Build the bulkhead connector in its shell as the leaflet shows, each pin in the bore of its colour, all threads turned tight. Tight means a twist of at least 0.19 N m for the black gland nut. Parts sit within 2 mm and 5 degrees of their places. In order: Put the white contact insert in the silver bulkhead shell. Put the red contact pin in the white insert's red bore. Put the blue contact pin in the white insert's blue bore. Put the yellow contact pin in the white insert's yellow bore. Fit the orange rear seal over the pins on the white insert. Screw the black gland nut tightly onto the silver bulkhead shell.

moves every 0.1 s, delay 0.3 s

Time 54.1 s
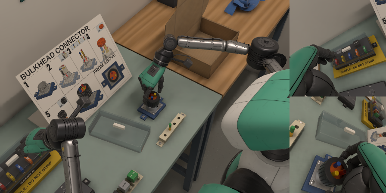C549 R509751466501600500432500426045t515508624i514590625m507545563r490543556l478542550e605705475 L436705374500600500592500461096t515512623i521394624m504394625r487393622l472396602e476700293

R533500506i503490500
R531499490i502498500r500499501l500500501
R524500478i501503500
R511500471i500506501m500500501l500499501e518497500
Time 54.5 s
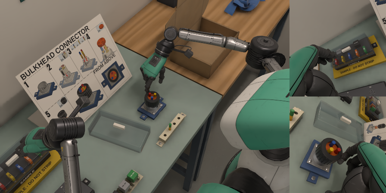C549 R513751478500600500432500426040t515508624i514580625m507545563r490543556l478542550e607704475 L435705374500600500592500461096t515512623i521394624m504394625r487393622l472396602e476700293

R497501469i500507500r500500501e504498500
R483501474499500499500i500508500e487501500
R471501483i499511500e474502500
R466500499i498511500
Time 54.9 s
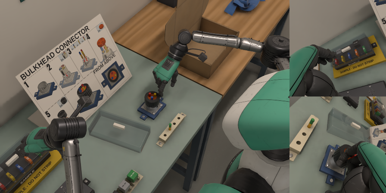C549 R523750471499600500433500426038t514508624i516576625m507545564r490542557l478542551e618704476 L436704374500600500592500461096t515512623i521394624m504394625r487393622l472396602e476700293

R466500513i497507500
R472499518t500496500i497505499m500499504r500499502l501500501
R482497514i496503499m500499507r500497504l501498503
R497497497i498500500m500499507r500497504l501499505
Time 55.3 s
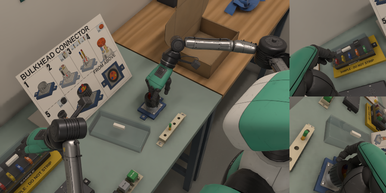C549 R514751463500600499433499425044t514508624i518589625m507545564r490542557l478541552e610704476 L436704374500600500592500461096t515512623i521394624m504394625r487393622l472396602e476700293

R508498483t500505500i500494501m500500506r500499507l501499507
R509500485i501492501
R504501494t501506500i501494500r500501503
Rt501505500i501495500
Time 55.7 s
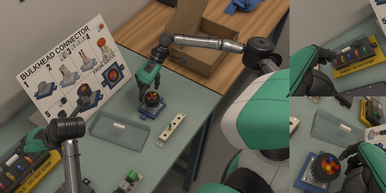C549 R506750468500600499433499426049t515504624i514593624m507543571r490540561l478539555e602705475 L436705374500600500592500461096t515512623i521394624m504394625r487393622l472396602e476700293

Rt500504500i500495500
Rt500504500i500495500
Rt500502500
Rt500510500i501489500m500500498r500500498l500500498
